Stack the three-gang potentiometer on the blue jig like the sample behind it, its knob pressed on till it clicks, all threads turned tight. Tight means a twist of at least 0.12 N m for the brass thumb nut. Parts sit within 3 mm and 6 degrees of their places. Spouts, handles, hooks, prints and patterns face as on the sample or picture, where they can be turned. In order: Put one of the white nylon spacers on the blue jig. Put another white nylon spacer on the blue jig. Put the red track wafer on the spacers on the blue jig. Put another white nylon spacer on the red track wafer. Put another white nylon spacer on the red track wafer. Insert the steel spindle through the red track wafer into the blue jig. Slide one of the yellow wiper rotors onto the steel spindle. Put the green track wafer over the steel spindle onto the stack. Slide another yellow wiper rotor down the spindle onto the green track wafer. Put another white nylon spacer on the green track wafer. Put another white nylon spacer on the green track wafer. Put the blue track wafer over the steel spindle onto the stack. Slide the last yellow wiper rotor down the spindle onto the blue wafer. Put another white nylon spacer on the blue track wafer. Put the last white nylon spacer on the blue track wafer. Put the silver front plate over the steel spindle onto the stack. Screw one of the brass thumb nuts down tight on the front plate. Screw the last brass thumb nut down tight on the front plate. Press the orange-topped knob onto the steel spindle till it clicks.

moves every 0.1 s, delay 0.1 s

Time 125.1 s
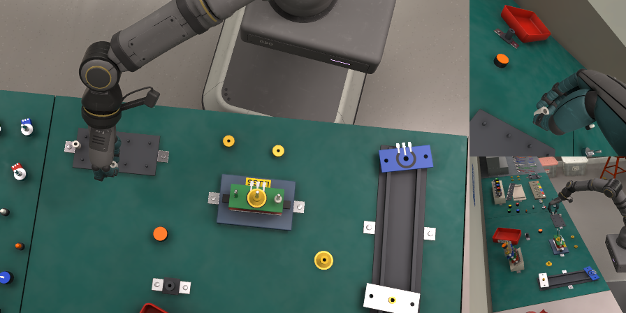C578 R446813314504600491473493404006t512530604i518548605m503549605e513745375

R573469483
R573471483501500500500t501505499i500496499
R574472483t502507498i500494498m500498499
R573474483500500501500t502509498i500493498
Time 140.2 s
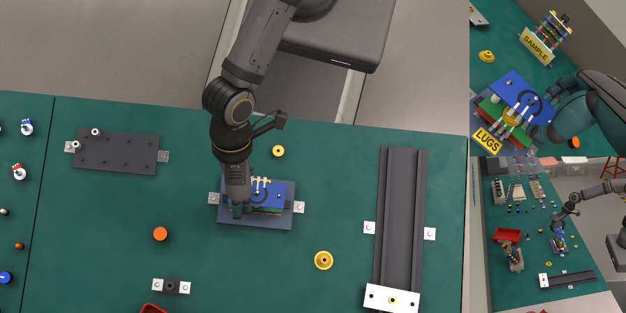C578 R502807300509600498495499400038t513513604i518565605m504564605e530734393

hold
hold
R500500500
R500501500
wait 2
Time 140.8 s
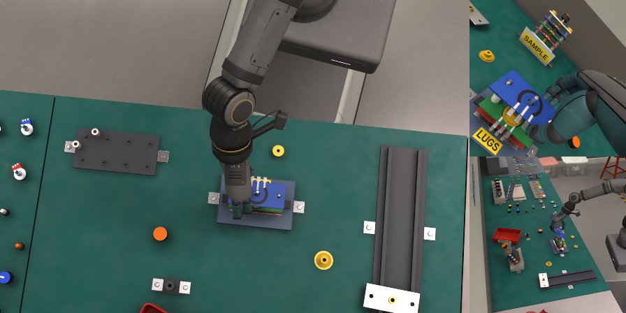C578 R502807300509600498495499400038t513513604i518565605m504564605e531734392

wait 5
R500500501
hold
hold
hold
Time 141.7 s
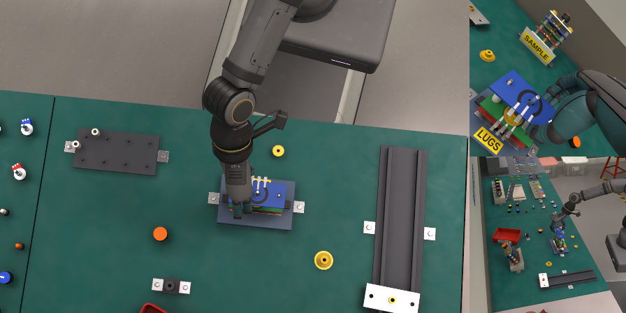C578 R503807301509600498495499400038t513513604i518565605m504564605e531734393

hold
R499501499
R499502499
R499505500
R499508500
R499513500
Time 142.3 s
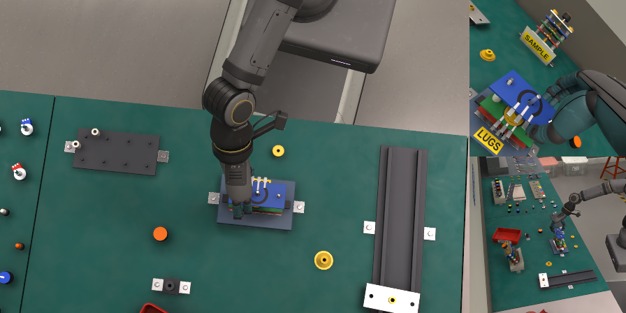C578 R502808301509600498495499400038t513513604i518565605m504564605e531734392

R499517500
R499518500
R500516500
hold
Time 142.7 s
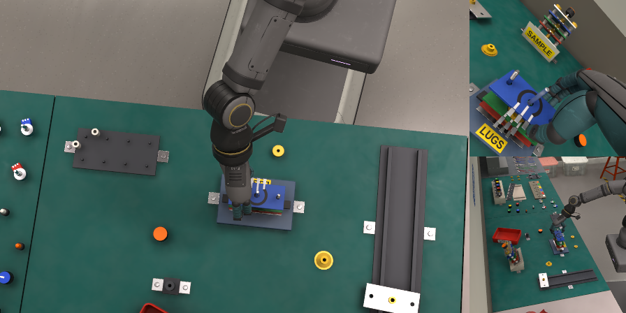C578 R502813301509600498495499400038t513513604i518565605m504564605e531735390

hold
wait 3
Rt500506500i499496500m500498500
R499499500t500501500i500499500m500499500
Rt500499500i500501500m500501500
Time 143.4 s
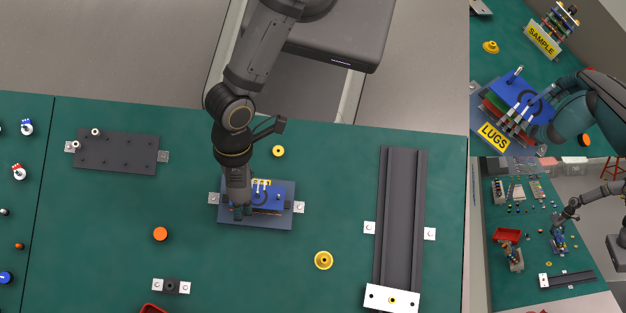C578 R503815301509600498495499400039t513513604i518565605m504565605e531735389

Rt500499500i500502500m500502500
R499497500t500498500i500502500m500503500
R500494500t500497500i500503500m500503500
R500488500t500492500i500508500m500508500
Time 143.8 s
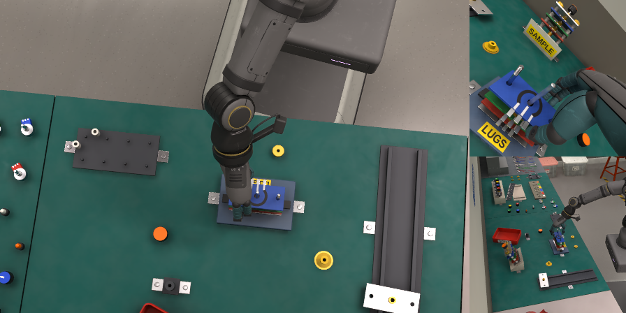C578 R502814301510600498495499400043t513511604i518567605m504567605e531735390

R500484500t500493500
R499486500m500506500
hold
hold
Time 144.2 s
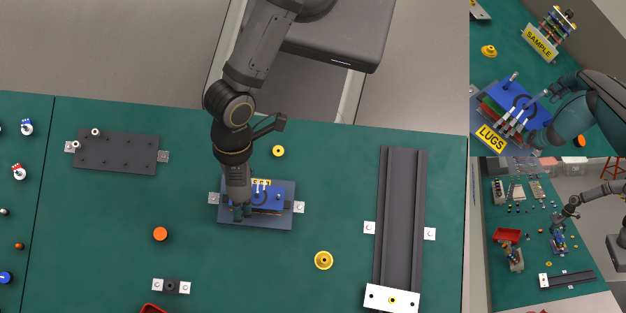C578 R502810301509600498495499400058t513504604i518574605m504574605e531734391

hold
R500499499
hold
hold
R500487500t500504500i500498500m500497500
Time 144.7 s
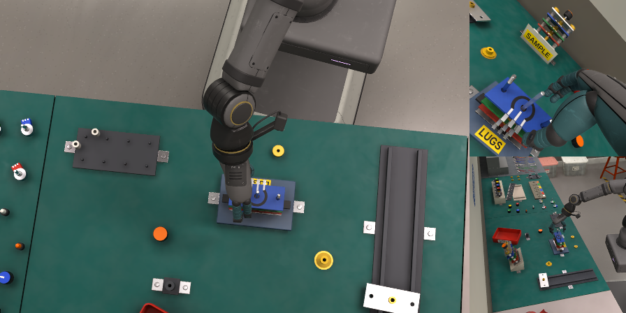C578 R502810301509600498495499400058t513504604i518575605m504575605e531734392

R501474499t500509500i500492500m500492500
R510462492500496500500t500513500i500488500m500488500
R520461483499493500500t500512500i500489500m500488500
R535474470499488500500t500511500i500489500m500489500
